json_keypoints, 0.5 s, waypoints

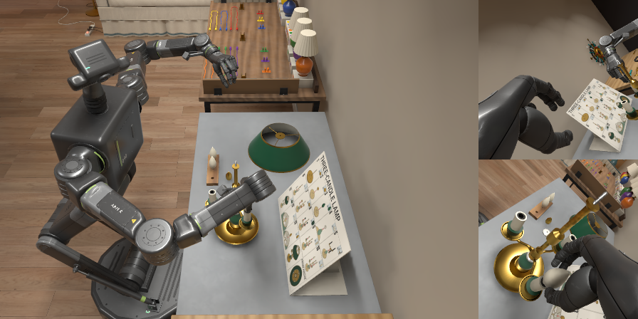R 506 -89 239, -1 0 -100, -28 96 1, 33, tips 15 23 124, 24 71 125, 6 70 126, -10 40 66, -21 39 60. L 363 373 395, 48 -52 -70, -48 52 -71, 40, tips 15 -19 125, 23 -74 126, 6 -74 125, -10 -40 66, -21 -39 60. Base. Camera 612 -890 1197, -12 72 -69, 99 16 0
{"right": {"points": [506.5, -89.2, 359.0, 513.1, -113.9, 238.8, 498.1, -63.3, 239.1], "thumb": [15.2, 22.8, 124.3], "index": [23.5, 70.9, 125.4], "middle": [6.1, 70.3, 125.5], "ring": [-9.7, 39.8, 65.8], "little": [-21.4, 39.2, 59.7]}, "left": {"points": [305.1, 435.1, 479.9, 348.9, 388.2, 374.2, 377.6, 357.4, 416.6], "thumb": [14.9, -19.4, 124.7], "index": [23.3, -74.2, 125.9], "middle": [6.3, -74.0, 125.5], "ring": [-9.7, -40.2, 66.2], "little": [-21.0, -39.3, 59.7]}, "base": [0.0, 0.0, 0.000]}

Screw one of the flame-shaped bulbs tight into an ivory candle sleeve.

{"right": {"points": [506.8, -89.6, 359.3, 506.9, -105.2, 239.4, 505.8, -75.5, 239.2], "thumb": [16.1, 39.4, 120.5], "index": [22.7, 61.8, 123.5], "middle": [6.1, 60.9, 122.6], "ring": [-9.7, 39.8, 62.8], "little": [-20.4, 39.2, 56.7]}, "left": {"points": [305.5, 435.8, 479.5, 349.3, 388.8, 373.9, 378.0, 358.0, 416.3], "thumb": [15.1, -19.7, 124.7], "index": [23.3, -73.7, 125.9], "middle": [6.3, -74.1, 125.4], "ring": [-9.8, -40.8, 65.5], "little": [-21.7, -39.3, 59.2]}, "base": [0.1, 0.0, 0.000]}
